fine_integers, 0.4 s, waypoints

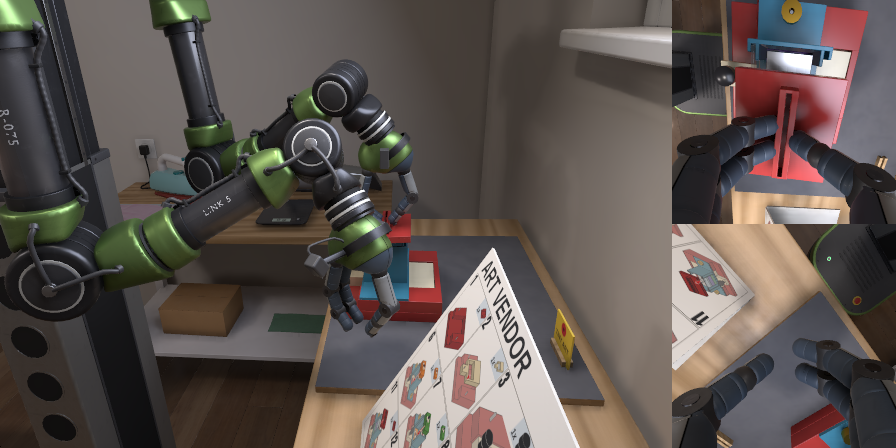R 431 -159 126, -1 1 -100, -82 57 1, 16, tips 0 -17 145, 12 15 147, -12 16 147. L 459 79 180, 0 1 -100, 100 -2 0, 8, tips 0 12 143, 12 -12 146, -12 -12 146. Base. Camera 481 -717 506, -13 91 -39, 99 12 -5
43146,-15924,12580,14478,-27844,-122,1570,0,-1708,14540,1151,1548,14669,-1151,1594,14673,45898,7946,18031,-22362,-21951,-110,760,0,1237,14309,1151,-1221,14566,-1152,-1246,14551,0,0,0

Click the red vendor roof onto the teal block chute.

43126,-15896,12589,14480,-27847,-126,1581,0,-1751,14538,1152,1584,14681,-1151,1565,14693,45886,7886,17199,-22429,-21970,-21,0,0,-1169,13006,1152,946,13559,-1152,949,13456,-7,-17,-5
